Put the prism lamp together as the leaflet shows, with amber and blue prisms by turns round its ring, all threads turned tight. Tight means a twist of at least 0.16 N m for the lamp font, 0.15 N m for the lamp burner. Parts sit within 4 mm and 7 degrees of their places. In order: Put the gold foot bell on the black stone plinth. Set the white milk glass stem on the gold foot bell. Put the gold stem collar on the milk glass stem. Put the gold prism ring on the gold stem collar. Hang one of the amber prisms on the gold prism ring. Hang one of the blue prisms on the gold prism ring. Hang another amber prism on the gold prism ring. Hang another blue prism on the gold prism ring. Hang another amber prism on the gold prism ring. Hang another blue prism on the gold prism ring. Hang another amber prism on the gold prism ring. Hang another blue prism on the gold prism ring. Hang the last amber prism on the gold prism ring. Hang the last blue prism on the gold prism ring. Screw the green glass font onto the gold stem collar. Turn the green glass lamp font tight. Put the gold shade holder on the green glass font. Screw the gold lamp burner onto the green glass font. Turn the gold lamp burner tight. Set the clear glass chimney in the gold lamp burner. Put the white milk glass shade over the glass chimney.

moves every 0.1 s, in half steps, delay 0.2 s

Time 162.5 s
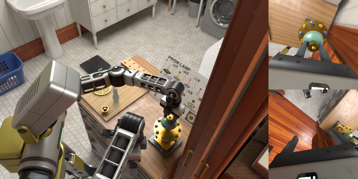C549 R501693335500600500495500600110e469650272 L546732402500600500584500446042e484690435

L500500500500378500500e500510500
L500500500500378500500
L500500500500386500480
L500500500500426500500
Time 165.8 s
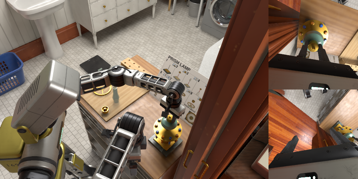C549 R501693335500600500495500600110e469650272 L546732402500600500449500586033e484689435

L500500500500614500510
L500500500500574500509
hold
L500500500500504500500
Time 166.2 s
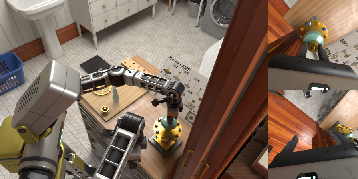C549 R501693335500600500495500600110e469650272 L546732402500600500529500596043e484689435

hold
hold
L500500500500450500500
L500500500500400500500
L502500500500380500500
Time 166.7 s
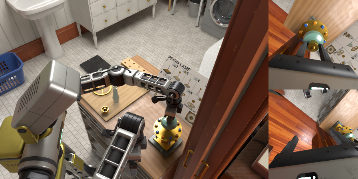C549 R501693335500600500495500600110e469650272 L547732402500600500522500598042e484689435

L502502500500378500500
L500502500500378500500
L500500500500378500500
L500498500500376500500
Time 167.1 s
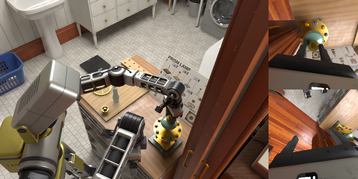C549 R501693335500600500495500600110e469650272 L547733402500600500438500578042e484689435

L500500500500376500500
L500500502500378500500
L500500502500378500500
L500500500500378500500
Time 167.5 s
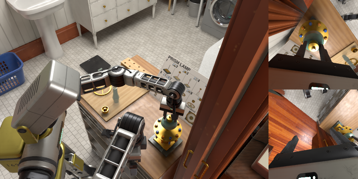C549 R501693335500600500495500600110e469650272 L547732402500600500401500511042e484689435

L498500500500376500500
L498500500500376498500
L500500500500378498500
L500500500500378500500
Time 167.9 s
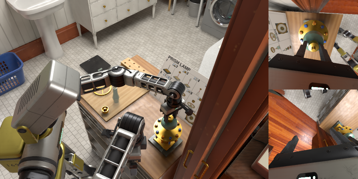C549 R501693335500600500495500600110e469650272 L547732402500600500429500429042e484690435

L500500498500378500500
L500500498500378500500
L500500500500378500500
L498500500500378500500
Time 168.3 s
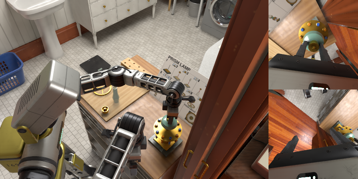C549 R501693335500600500495500600110e469650272 L546732402500600500511500401042e484690435

L498500498500378500500
L500500500500376500500
L502500500500376500500
L500500500500378500500e504510496
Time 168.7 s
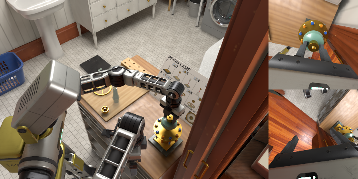C549 R501693335500600500495500600110e469650272 L546732402500600500590500456042e484690435

L500500500500378500500
L500500500500378500500
L500500500500386500480
L500500498498426500500
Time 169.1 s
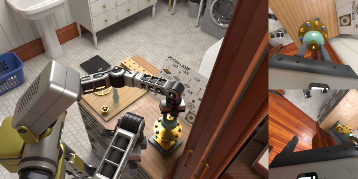C549 R501693335500600500495500600110e469650272 L546732402500600500595500532042e484692435

hold
L500500500500496500500
hold
hold
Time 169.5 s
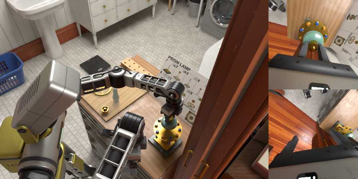C549 R501693335500600500495500600110e469650272 L546732402500600500572500570033e484692435

L500500500500550500500
L500500500500600500500
L500500500500622500500
L500500500500622500500
L500500500500622500500
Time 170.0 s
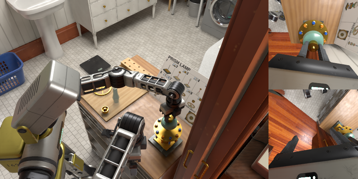C549 R501693335500600500495500600110e469650272 L546732402500600500595500530033e484692435

L500502500500622500500
L500502500500622500500
L500502500500622500500
L500502500500622500500
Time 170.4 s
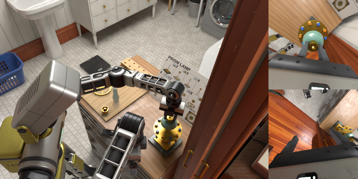C549 R501693335500600500495500600110e469650272 L546732402500600500577500436033e484691435

L500502500500624500500
L500502502500624500500
L500502502500622500500
L500502502500622500500
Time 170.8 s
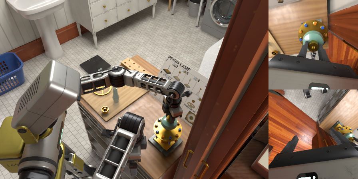C549 R501693335500600500495500600110e469650272 L546732402500600500497500400033e484691435

L500502502500622500500
L500502502500622500500
L500502502500622500500
L500502502500622500500
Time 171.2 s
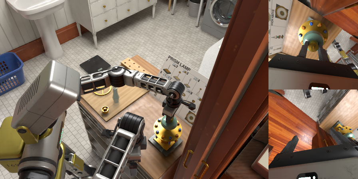C549 R501693335500600500495500600110e469650272 L546733402500600500420500439033e484690435

L500502502500622500500
L502502502500624500500
L502502500500624500500
L502502500500622500500
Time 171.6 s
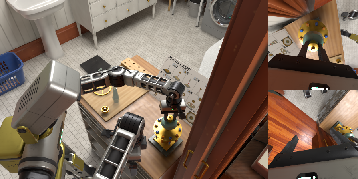C549 R501693335500600500495500600110e469650272 L546733402500600500403500525033e484690435

L502502500500622500500
L500502500500622500500
L500502500500622500500
L500502500500622500500
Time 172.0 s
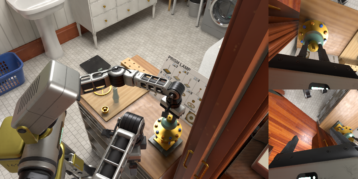C549 R501693335500600500495500600110e469650272 L546733402500600500449500586033e484689435

L500502500500616500510
L500502500500574500509
L500500500500528500500
hold
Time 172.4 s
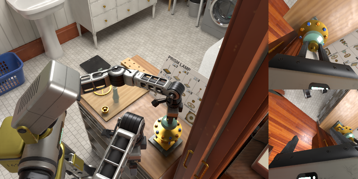C549 R501693335500600500495500600110e469650272 L546733402500600500530500596043e484689435

hold
hold
L502500500500450500500
L502500500500400500500
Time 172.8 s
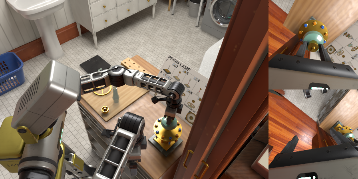C549 R501693335500600500495500600110e469650272 L546733402500600500534500594042e484689435

L500500500500378500500
L500500500500378500500
L500500502500378500500
L500500500500378500500
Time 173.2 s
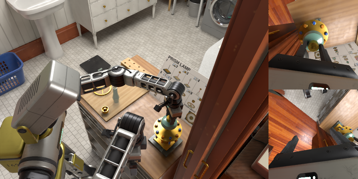C549 R501693335500600500495500600110e469650272 L547733402500600500457500590042e484689435

L500500500500376498500
L500500500500376498500
L500500502500378500500
L500500500500378500500
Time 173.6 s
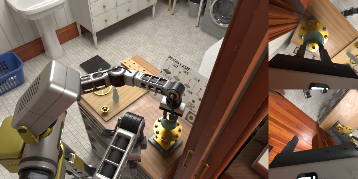C549 R501693335500600500495500600110e469650272 L547733402500600500402500522042e484690435

L500500500500378500500
L500500500500378500500
L498500500500378500500
L498500500500378500500
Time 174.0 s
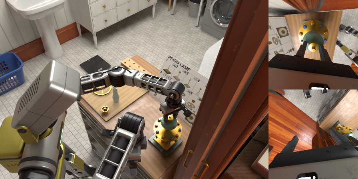C549 R501693335500600500495500600110e469650272 L547733402500600500429500430042e484690435

L500500500500376500500
L500500500500376500500
L500500498500378500500
L500500500500378500500
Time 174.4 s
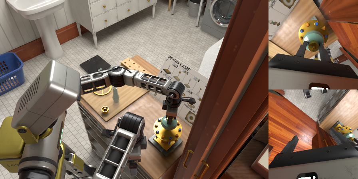C549 R501693335500600500495500600110e469650272 L546733402500600500511500401042e484690435

L500500500500378500500
L500500500500378500500
L500500498500378500500
L500500498500376500500
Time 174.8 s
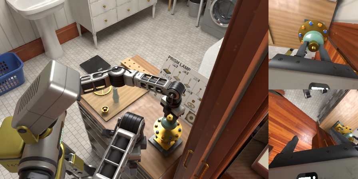C549 R501693335500600500495500600110e469650272 L546733402500600499584500446042e484690435

L500500500500376500500
L500500500500378500500
L500500500500378502500e500512496
L500500500500386502480
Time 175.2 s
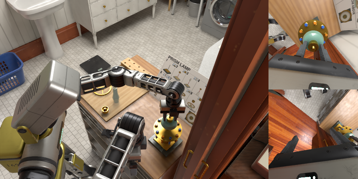C549 R501693335500600500495500600110e469650272 L546733402501600500595500532042e484691436

L500502500500428500500
L500500500500472500500
hold
hold
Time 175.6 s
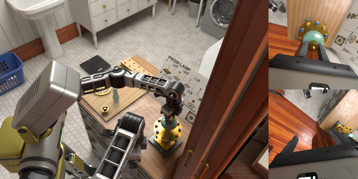C549 R501693335500600500495500600110e469650272 L546733402500600500572500570033e484692435

hold
L500500500500550500500
L500500500500600500500
L500500500500622500500
L500500500500622500500
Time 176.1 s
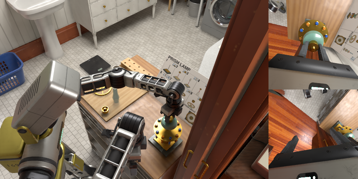C549 R501693335500600500495500600110e469650272 L546733402500600500586500551033e484692435

L500500500500622500500
L500500500500622500500
L500500500500622500500
L500500500500622500500
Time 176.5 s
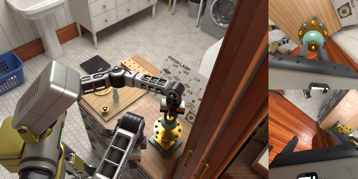C549 R501693335500600500495500600110e469650272 L546733402500600500593500465033e484691435

L500500502500624500500
L500500502500624500500
L500500502500622500500
L500500502500622500500
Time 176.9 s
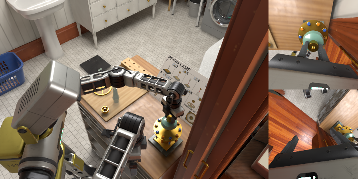C549 R501693335500600500495500600110e469650272 L546733402500600500519500402033e484691435

L500500502500622500500
L500500502500622500500
L500500502500622500500
L500500502500622500500
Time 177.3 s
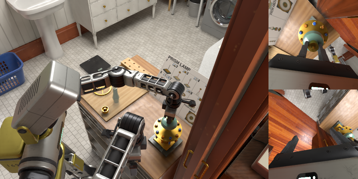C549 R501693335500600500495500600110e469650272 L546733402500600500445500417033e484691435

L500500500500622500500
L500500500500624500500
L500500500500624500500
L500500500500622500500
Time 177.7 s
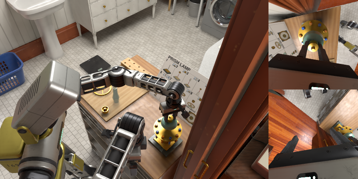C549 R501693335500600500495500600110e469650272 L546733402500600500400500502033e484690435

L500500500500622500500
L500500500500622500500
L500500500500622500500
L500500500500624500500
